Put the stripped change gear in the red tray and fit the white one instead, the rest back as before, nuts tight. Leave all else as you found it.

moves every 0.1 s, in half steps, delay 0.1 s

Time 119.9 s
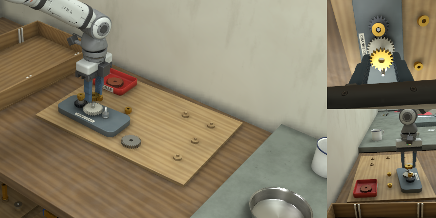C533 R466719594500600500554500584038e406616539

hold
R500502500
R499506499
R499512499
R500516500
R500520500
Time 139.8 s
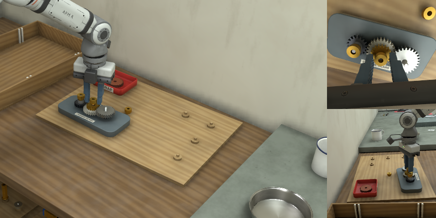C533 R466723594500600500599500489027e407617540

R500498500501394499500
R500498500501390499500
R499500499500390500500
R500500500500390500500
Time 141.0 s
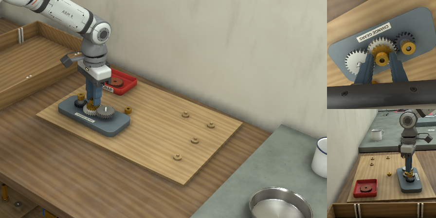C533 R466723594500600500431500572027e407617540

R500500500500388500500
R500500500500390500500
R500498500500390500500
R500498500500390500500
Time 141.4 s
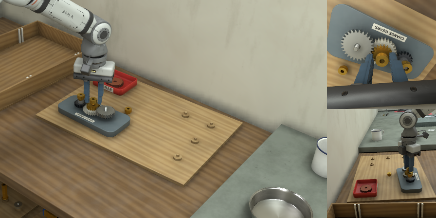C533 R466723594500600500401500487027e407617540

R500500500500390500500
R499500499501388499500
R499500501501388499500
R500498500500390500500
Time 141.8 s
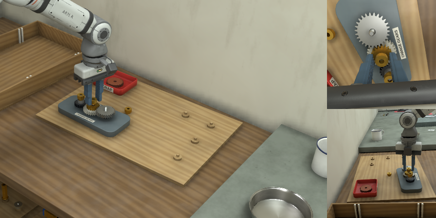C533 R466723594500600500435500424027e407617540

R500500500500392500500
R500500500500400500500
R500498500501416499500
R500500500501450499500
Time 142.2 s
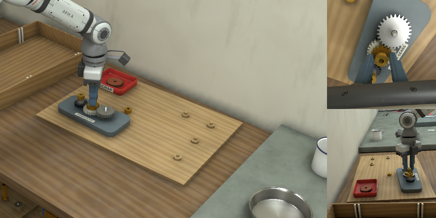C533 R466723594500600500506500400027e407617540

R499500499500482500500
hold
R500500500500500500483
hold
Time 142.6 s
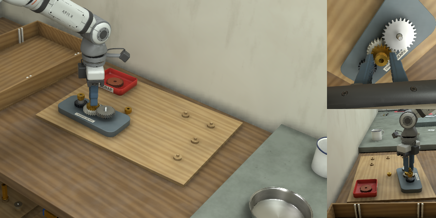C533 R466723594500600500521500402027e407617540

hold
hold
R500500500500506500500
R500500500500536500500
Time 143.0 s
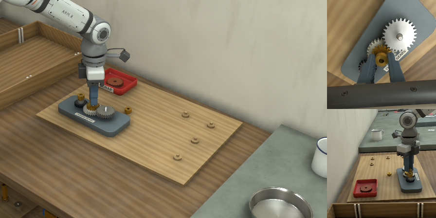C533 R466723594500600500520500402021e407617540

R500500500500570500500
R500500500500592500500
R500500500500604500500
R500500500500610500500
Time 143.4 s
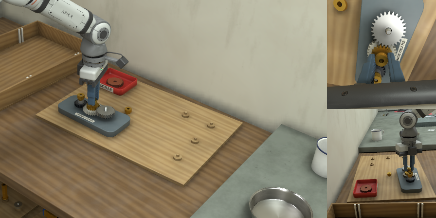C533 R466723594500600500457500410021e407617540

R500500500499610501500
R500500500499610501500
R500500500500612500500
R500500500500612500500
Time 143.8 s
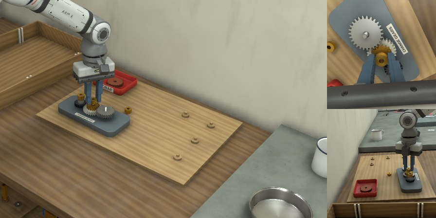C533 R466723594500600500408500461021e407617540

R500498500500610500500
R500498500500610500500
R500500500500612500500
R500500500500612500500
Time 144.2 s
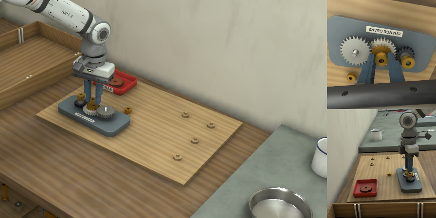C533 R466723594500600500409501542021e407617540

R500500500501610501500
R500500500501610501500
R500500500499610501500
R500500500499612501500
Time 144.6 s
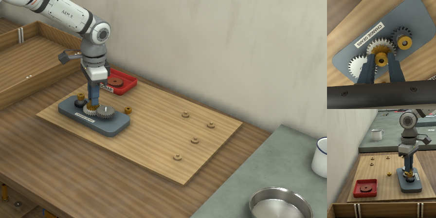C533 R466723594500600500480500598021e407617540

R500500500500612500500
R500500500500610500500
R500500500500610500500
R501500499500612500500
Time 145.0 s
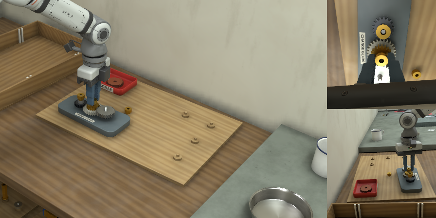C533 R466723594500600500550500587021e407617540

R501500499500610500500
R501498499500610500500
R501500499500610500500
R500500500499600501500
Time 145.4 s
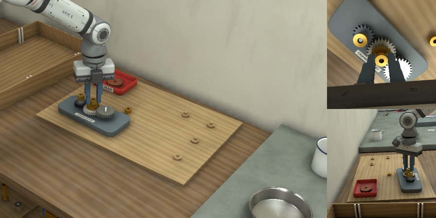C533 R466723594500600500598500522021e407617540

R500500500499584501510
R500498500500550500506
R500498500500518500500
hold
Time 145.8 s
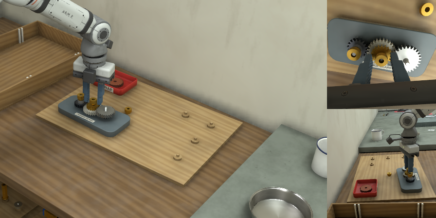C533 R466723594500600500596500472031e407617540

hold
hold
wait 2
R500500500500464500500
R500500500500428500500
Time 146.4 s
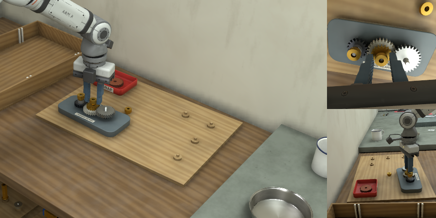C533 R466723594500600500597500475027e407617540

R500500500500406500500
R500500500500396500500
R499500499500390500500
R499500499500388500500
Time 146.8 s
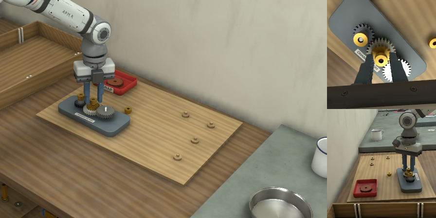C533 R466723594500600499589500545027e407617540

R500498500501390501500
R500498500501390501500
R501500499501390499500
R500500500501388499500
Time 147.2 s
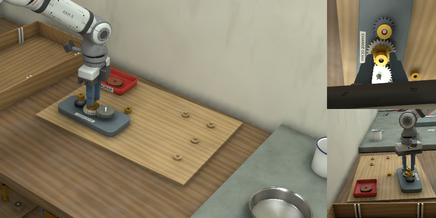C533 R466723594500600500527500596027e407617540

R500500500500388500500
R500500500500390500500
R500500500500390500500
R500498500500390500500
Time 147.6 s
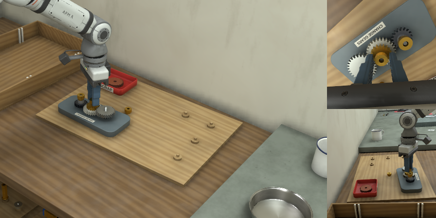C533 R466723594500600500439500579027e407617540

R500500500500390500500
R500500500501388499500
R499500499501388499500
R499498499500390500500
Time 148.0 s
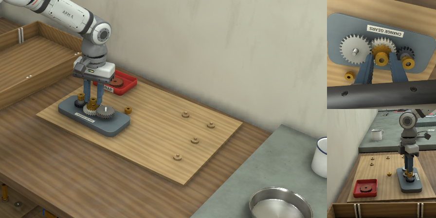C533 R466723594500600500402500518027e407617540

R500500500500390500500
R500500500500390500500
R500500500501390499500
R500500500501388499500
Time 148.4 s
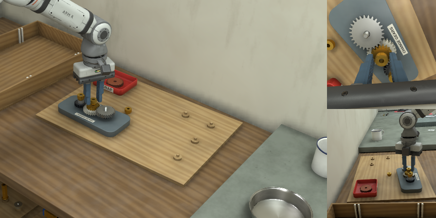C533 R466723594500600500420500440027e407617540

R500500500500388500500
R500498500500392500500
R500498500500400500500
R500500500501416499500
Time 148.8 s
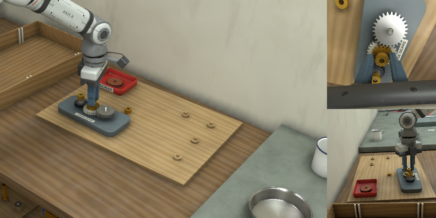C533 R466723594500600500489500401027e407617540

R500500500501450499500
hold
R500500500500498500500
R500500500500500500483
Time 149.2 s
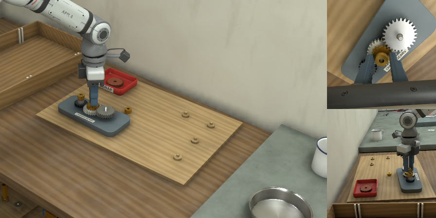C533 R466723594500600500520500402027e407617540

hold
hold
hold
R500500500500506500500
